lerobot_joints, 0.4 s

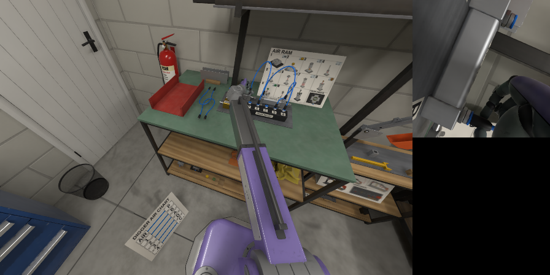R joints -23 94 246 -68 -43 -6, 915 195 898, 54 -79 -30, 83 55 5, 0, tips 17 35 104, 19 61 105, 7 33 70, -8 28 65, -17 31 57. Torso joints 420. Base. Head 20 50. Camera 29 198 1396, 60 22 -77, 34 -94 0
{"j1.pos": -23.2, "j2.pos": 93.8, "j3.pos": 245.5, "j4.pos": -68.0, "j5.pos": -43.4, "j6.pos": -5.6, "grip.pos": 0, "thumb_x.pos": 16.8, "thumb_y.pos": 34.5, "thumb_z.pos": 104.2, "index_x.pos": 19.4, "index_y.pos": 61.1, "index_z.pos": 104.6, "middle_x.pos": 6.8, "middle_y.pos": 32.6, "middle_z.pos": 69.8, "ring_x.pos": -7.8, "ring_y.pos": 28.5, "ring_z.pos": 64.5, "little_x.pos": -17.1, "little_y.pos": 31.0, "little_z.pos": 56.5, "t1.pos": 420.4, "forward.pos": 0.0, "left.pos": 0.0, "turn_left.pos": 0.0, "pan.pos": 20.1, "tilt.pos": 50.0}

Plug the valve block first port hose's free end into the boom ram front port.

{"j1.pos": -23.2, "j2.pos": 93.8, "j3.pos": 245.4, "j4.pos": -67.9, "j5.pos": -43.5, "j6.pos": -5.6, "grip.pos": 11, "thumb_x.pos": 17.3, "thumb_y.pos": 26.8, "thumb_z.pos": 104.3, "index_x.pos": 17.8, "index_y.pos": 68.5, "index_z.pos": 105.2, "middle_x.pos": 6.8, "middle_y.pos": 35.1, "middle_z.pos": 83.0, "ring_x.pos": -8.8, "ring_y.pos": 30.4, "ring_z.pos": 74.2, "little_x.pos": -17.2, "little_y.pos": 31.4, "little_z.pos": 65.8, "t1.pos": 420.5, "forward.pos": 0.0, "left.pos": 0.1, "turn_left.pos": 0.0, "pan.pos": 20.1, "tilt.pos": 50.0}
